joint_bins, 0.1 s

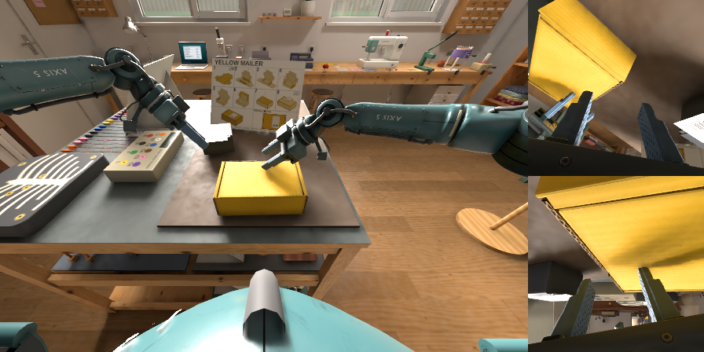R joints 99 34 -104 90 -56 41 128, 534 -7 102, 14 71 -69, -98 2 -18, 49. L joints 114 45 -113 81 -43 68 146, 534 172 159, 3 -57 -82, 87 42 -26, 51. Torso joints 255. Base. Head 0 42. Camera 113 0 410, 74 0 -67, 0 -100 0

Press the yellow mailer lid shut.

129 128 125 128 129 125 125 115 135 124 124 130 111 127 122 103 128 128 128 128 128 128
